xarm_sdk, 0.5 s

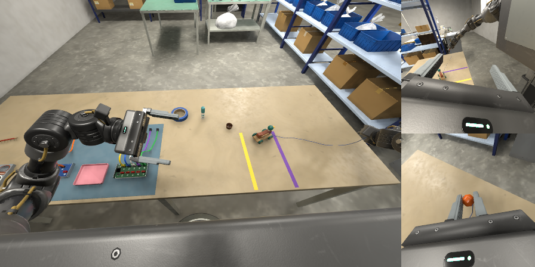R 491 -861 135, 55 -56 -62, -72 -69 0, 24. L 334 62 402, -18 -98 -7, -92 19 -35, 110. Base. Head -3 54. Camera 123 -5 706, 59 -3 -81, -6 -100 0
right.set_servo_cartesian([490.9, -861.0, 134.7, -179.8, -51.7, -46.2])
right.set_gripper_position(188)
left.set_servo_cartesian([333.9, 62.2, 402.0, -101.4, -69.3, -179.6])
left.set_gripper_position(850)
base.move(0.0, 0.0, 0.0)
head.move(-3.4, 53.8)

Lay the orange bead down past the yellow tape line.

right.set_servo_cartesian([481.9, -851.5, 35.9, -179.6, -50.3, -46.1])
right.set_gripper_position(3)
left.set_servo_cartesian([333.9, 62.2, 401.9, -101.4, -69.3, -179.7])
